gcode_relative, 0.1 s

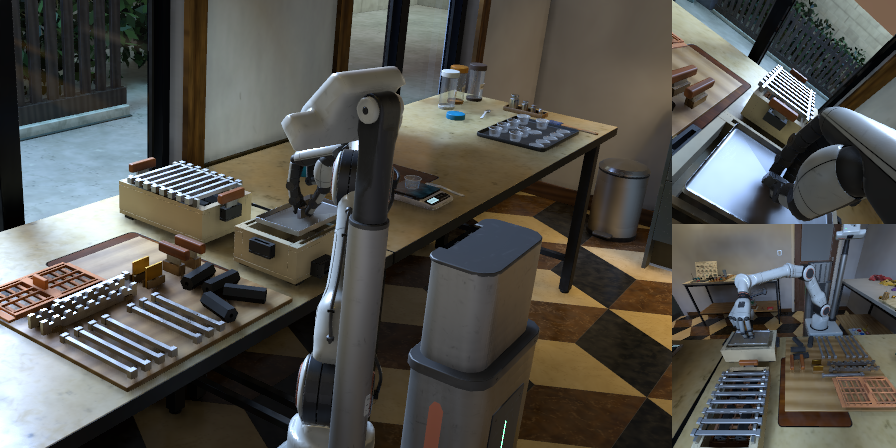R 496 -517 133, 12 0 -99, 99 -3 12, 4, tips 21 55 176, 33 80 178, 8 81 178, -15 61 79, -31 60 72. Base. Camera -575 1062 867, 49 -79 -38, -83 -55 8

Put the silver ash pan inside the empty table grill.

G91 G1 X0.1 Y1.1 Z-2.5 A0.0 B0.0 C0.0 S0.0
